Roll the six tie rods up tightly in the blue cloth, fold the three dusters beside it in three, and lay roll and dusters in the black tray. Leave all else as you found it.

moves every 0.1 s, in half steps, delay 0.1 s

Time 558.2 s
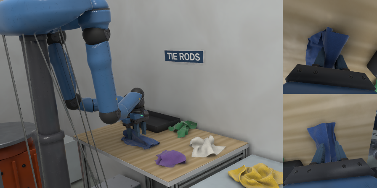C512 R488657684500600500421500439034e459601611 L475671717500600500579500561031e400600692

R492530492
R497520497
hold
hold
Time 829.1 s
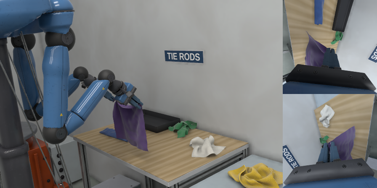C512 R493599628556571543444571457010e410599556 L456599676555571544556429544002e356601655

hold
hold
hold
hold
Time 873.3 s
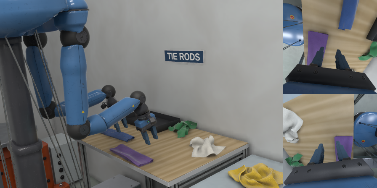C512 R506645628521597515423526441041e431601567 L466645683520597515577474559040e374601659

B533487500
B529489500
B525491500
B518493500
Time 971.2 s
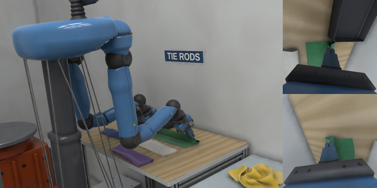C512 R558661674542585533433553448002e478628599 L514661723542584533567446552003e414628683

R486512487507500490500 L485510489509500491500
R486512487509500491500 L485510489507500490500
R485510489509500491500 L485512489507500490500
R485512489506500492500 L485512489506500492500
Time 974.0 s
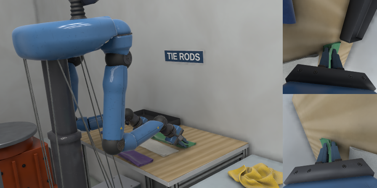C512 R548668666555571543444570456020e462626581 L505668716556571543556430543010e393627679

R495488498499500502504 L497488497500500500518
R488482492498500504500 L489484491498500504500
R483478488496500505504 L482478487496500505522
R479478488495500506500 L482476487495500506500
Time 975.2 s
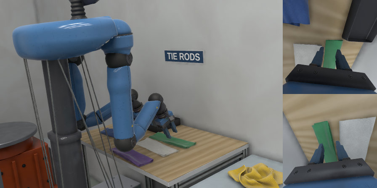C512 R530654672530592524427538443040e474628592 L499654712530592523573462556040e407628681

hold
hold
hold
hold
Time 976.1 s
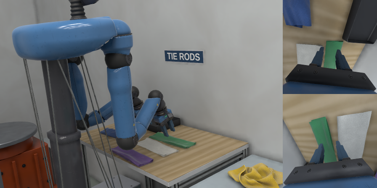C512 R528653675526594521426534442040e475628599 L497653714527594521574465557040e410628684

B500543500
L493500506 B500548500
B500551500
B500550500
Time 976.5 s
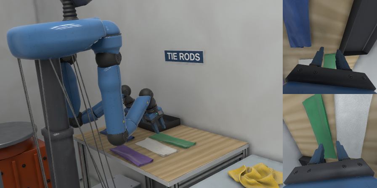C512 R514653691527594521426534442040e464628613 L484653730528594521574465557040e398628698

B500545500
B500538500
B500529501
R502500496 B500519501
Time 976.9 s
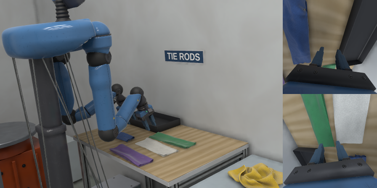C512 R503653707527594520426534442040e452628629 L472653745528594521574465557040e386628713

hold
hold
hold
hold
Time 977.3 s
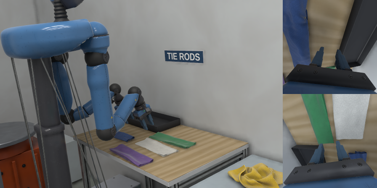C512 R501653709527594521426534442040e449628632 L471653747528594521574465558040e383628717

hold
hold
hold
hold
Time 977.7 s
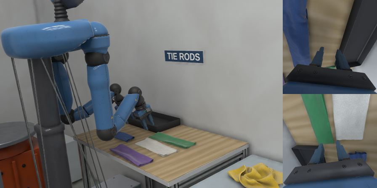C512 R501653709527594521426534442040e449628632 L471653747528594521574465558040e383628717

hold
hold
hold
hold
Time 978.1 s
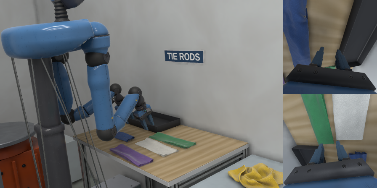C512 R501653708526594521426534442040e449628632 L471653747527594521574465557040e383628717

hold
hold
hold
R481502509498500504505 L484502502498500504505
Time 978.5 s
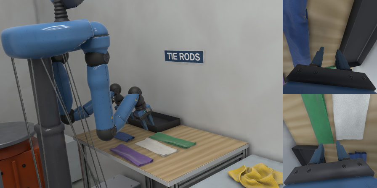C512 R501653709527594521426534442040e449628632 L471653747527594521574465558040e383628717

R461504518495500506511 L467504505495500506511
R449504526494500508500 L455506508492500508500
R445504530494500508508 L449506510493500510518
R443504529492500508500 L449506510493500510500
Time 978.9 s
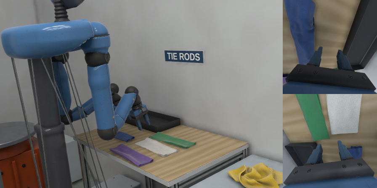C512 R492654713522596517424528441057e450628634 L463654748523596517576472559056e380628716

R444504528493500510507 L450506509493500510506
R444504528493500510500 L450506509493500510500
R444504528493500510505 L451506507493500510506
R444506528493500510500 L452508505493500510500
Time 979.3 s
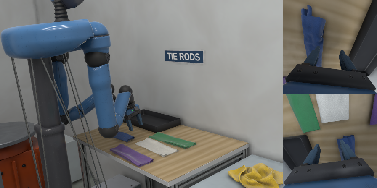C512 R480655719516598512423520440070e451628640 L452655750516598512577480560070e375628714

R446506524493500510500 L455510504493500510500
R451508516493500510500 L462508501493500510500
R458510512493500510500 L470508498491500509500
R461510509493500510500 L474508495491500509500
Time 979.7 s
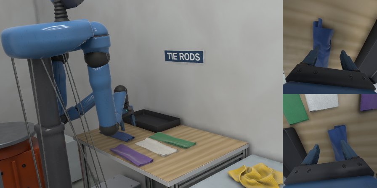C512 R468657724509599506421511439070e451627646 L443657751508599506579490561070e372628712

R462512507493500510500 L476510496493498510500
R462512507493500510500 L476512494494500508500
R464510506494500508500 L478512495495500506500
R479504504
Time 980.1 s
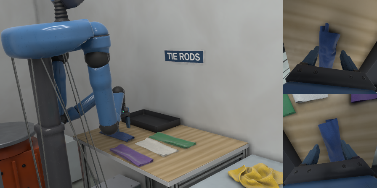C512 R460659726502600501421502439070e451627649 L437660750502600501579498561070e371627711

R495500502499500502500 L496502500499500502500
R500500500
hold
hold
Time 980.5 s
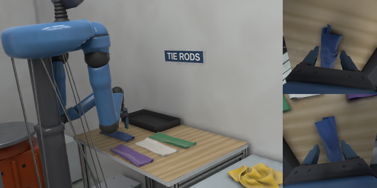C512 R458660726500600500421500439070e450626650 L436660750501600500579499561070e371627710

hold
hold
R498498499
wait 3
R497510503500492500510 L498506499499492502510
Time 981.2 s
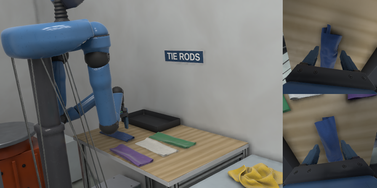C512 R458660726500600500421500439070e450626650 L436660750501600500579499561070e371627710

R493520506500484500512 L497516501499484502512
R495524506500488500500 L499522502500488500500
R498526504500494500500 L497524501
R498526499 L498526499500498500500
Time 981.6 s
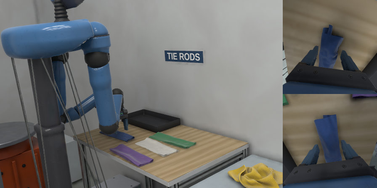C512 R457663727500600500426500433080e450626650 L436664750500600500574500567081e371627710

R498526499 L500526500
R500526500 L500526500
R500522500 L500522500
R500514500 L500514500
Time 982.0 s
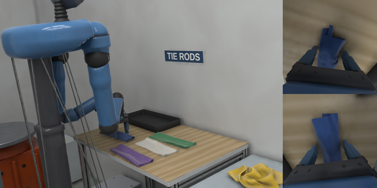C512 R457669727500600500427500432082e450627649 L436670750500600500573500568082e369627709

hold
hold
R500498500500500500497 L500498500500500500496
hold
L500500500500500500495
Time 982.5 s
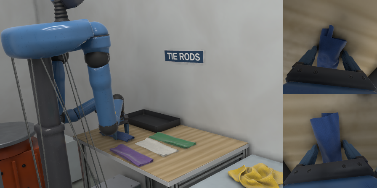C512 R457671727500600500427500432082e450627649 L436671750500600500573500568082e369627709

R500500500500500500495
R500500500500500500496
hold
R500498500500500500496 L501498498500500500494
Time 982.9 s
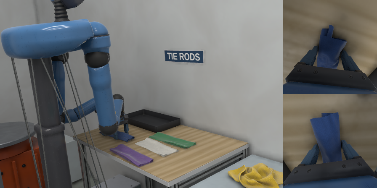C512 R457671727500600500427500432075e450627649 L436671750500600500573500568077e369627709

hold
hold
R500500500500500500497 L500500500500500500497
hold
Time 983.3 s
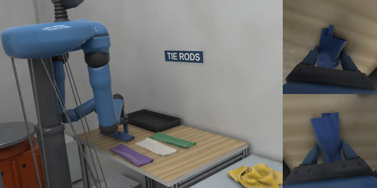C512 R457671727500600500427500432068e450627649 L436671750500600500573500568068e369627709

hold
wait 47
R500500500500500500496 L500500500500500500496
hold
hold
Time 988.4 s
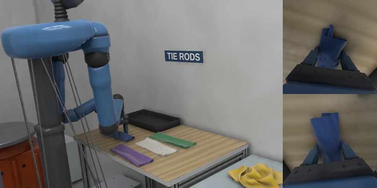C512 R457671727500600500427500432068e450627649 L436671750500600500573500568068e369627709

hold
R500500500500500500497 L500498500500500500497
hold
R500500500500500500497 L500500500500500500497
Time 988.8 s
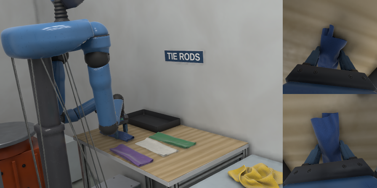C512 R457671727500600500427500432061e450627649 L436671750500600500573500568061e369627709

hold
R501500498500500500497 L500500500500500500497
hold
hold
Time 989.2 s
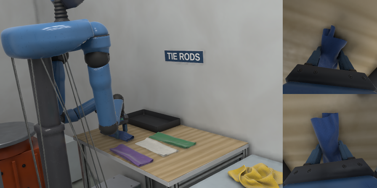C512 R457671727500600500426500432056e450627649 L436671750500600500573500568056e369627709

R500500500500500500497 L500500500500500500497
hold
R500500500500500500497 L500500500500500500496
hold
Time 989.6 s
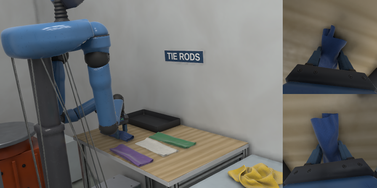C512 R457671727500600500426500432053e450627649 L436671750500600500573500568054e369627709

hold
R500500500500500500496 L500500500501500498495
hold
L500502500500500500500
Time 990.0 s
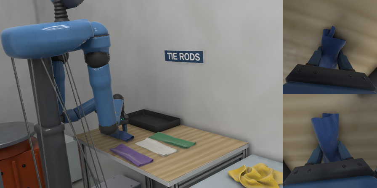C512 R457671727500600500426500432050e450627649 L436671750500600500574500568051e369627709

hold
R500500500500500500505 L500500500500500500505
hold
R500500500500500500505 L499502502500500500505
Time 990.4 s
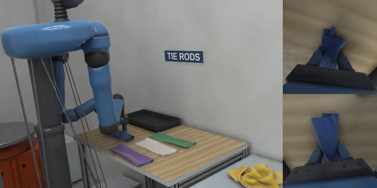C512 R457671727500600500426500432049e450627649 L436671750500600500574500568051e369627709

hold
hold
hold
hold
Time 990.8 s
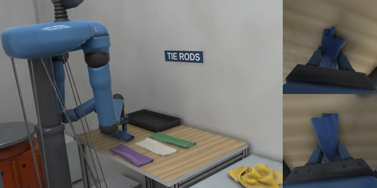C512 R457671727500600500426500432049e450627649 L436671750500600500574500567051e369627709

hold
hold
R500502500500500500505
hold
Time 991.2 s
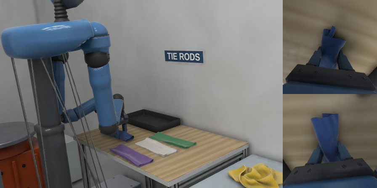C512 R457671727500600500426500432049e450627649 L436671750500600500574500567050e369627709

hold
hold
hold
R500500500500500500505 L500502500500498500505
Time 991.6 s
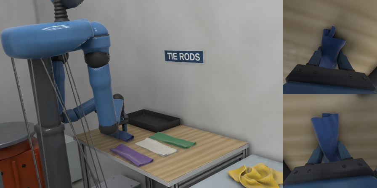C512 R457671727500600500426500433049e450627649 L436671750500600500574500567050e369627709

hold
R500502500500500500505
hold
hold
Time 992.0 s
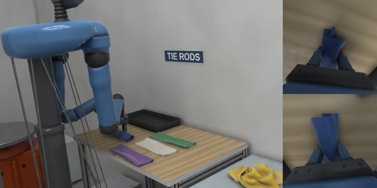C512 R457671727500600500426500432048e450627649 L436671750500600500574500568050e369627709

hold
R501500503501500498495 L501502503500500500495
hold
R500500500500500500495 L500500500500500500495
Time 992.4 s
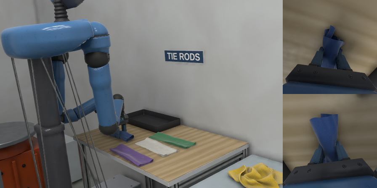C512 R457671727500600500426500432040e450627649 L436671750500600500574500568041e369627709

R500500500
R502500501500500500495 L500502500502500501495
hold
R502502501500500500495 L502502501500500500495
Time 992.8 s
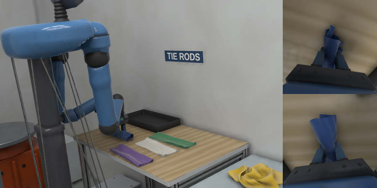C512 R457671727500600500426500432032e450627649 L436671750500600500574500568034e369627709

hold
L500502500500500500495
hold
R500502500500500500495 L501502503500498500495
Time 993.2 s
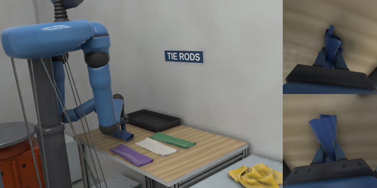C512 R457671727500600500426500432031e450627649 L436671750500600500574500567030e369627709

hold
R500502500500500500505
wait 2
L502502501500500500505
hold
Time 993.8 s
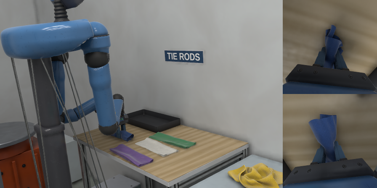C512 R457671727500600500427500432030e450627648 L436671750499600500574500567030e369627709

hold
hold
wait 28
R501498503 L501500503
R501494503 L501496503
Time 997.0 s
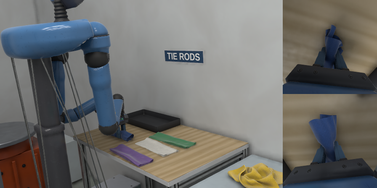C512 R457671727500600500427500432030e450627648 L436671750499600500574501567030e369627709

R503492503500500500505 L503494503
R503492503 L505492504501498498505
R505494504 L507492503
R505494502 L507494503500500500500
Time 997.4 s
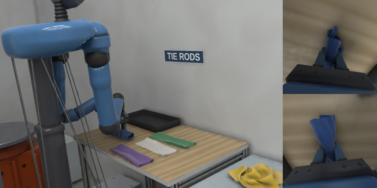C512 R457670728500600500427500432030e450627649 L436670750500600500574500568029e369627709

R506496505 L506496505
R508496508500502500500 L508498508
R508498508 L509498509
R508498508 L509498509500500500500
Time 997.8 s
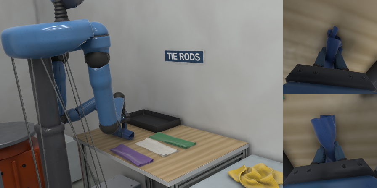C512 R459669729500600500426500432030e451626651 L438669752500600500574500567029e372627710

R509498509500502500500 L509498509
R509498509 L509498509500500500500
R508498508500502500500 L509498509
R508498508 L509498509
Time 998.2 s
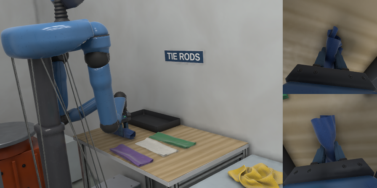C512 R461669731500600500426500433030e451626653 L440669754499600500574501567029e374628712

L506498505501500498500
hold
hold
hold
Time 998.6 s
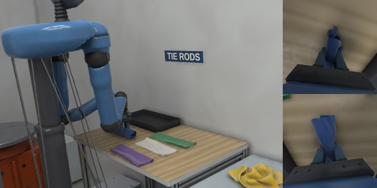C512 R462669731500600500426500433030e451626654 L441669755500600500575500566029e375628713

hold
hold
L499498497
hold
hold
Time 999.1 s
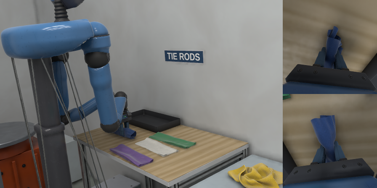C512 R462669731500600500426500433030e451626654 L441669755500600500575500566029e375628713

R500498500500502500505 L500500500500500500500
hold
hold
hold
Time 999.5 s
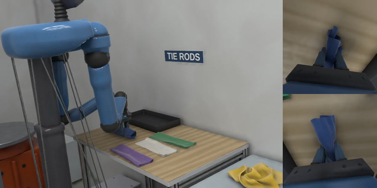C512 R462669731500600500426500433030e451626654 L441669755500600500575500566029e375628713

hold
hold
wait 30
R503494503 L503492503
R506488507 L506488507
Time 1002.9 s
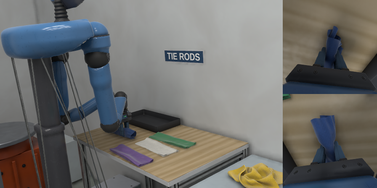C512 R462669731500600500426500433030e451626654 L441669755500600500575500566029e375628713

R507486510 L507486510
R509486510500502500500 L509486510500500500500
R509488510 L509486510
R509486510 L509488510
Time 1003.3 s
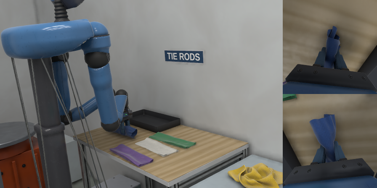C512 R464666734500600500425500434029e452625656 L443666757500600500575500566029e378628714

R509486510500504500500 L510488511500500500500
R510486511 L512488512500502500500
R511488514 L511488514
R512488516500502500500 L511488514
